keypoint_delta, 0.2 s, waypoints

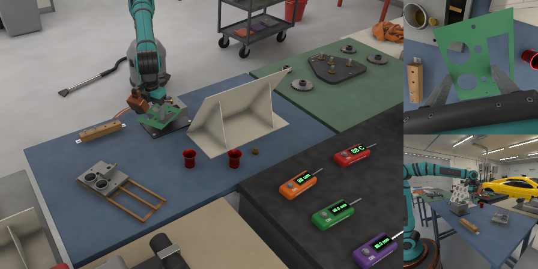R -196 879 1240, 0 100 0, 87 0 -50, 77. Base. Camera 1030, 0 62 78, 100 0 0

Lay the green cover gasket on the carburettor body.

R508501579521500520478500480 B500500500
